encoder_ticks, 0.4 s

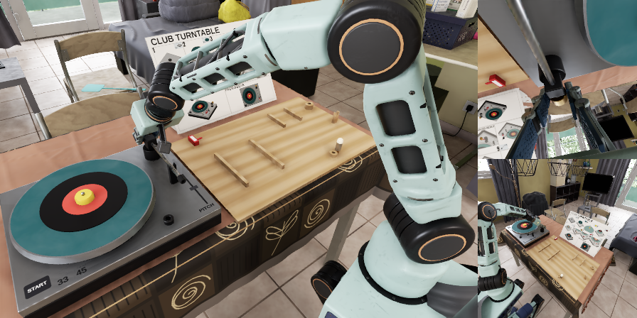R joints -45 25 -29 100 -23 24 52, 659 155 126, 65 -11 -75, 19 98 1, 31. Torso joints 147. Base. Camera 39 476 583, 52 -58 -63, -73 -69 2
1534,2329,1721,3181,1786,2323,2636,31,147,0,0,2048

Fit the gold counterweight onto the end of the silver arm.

1553,2328,1740,3172,1801,2332,2611,48,147,0,0,2048
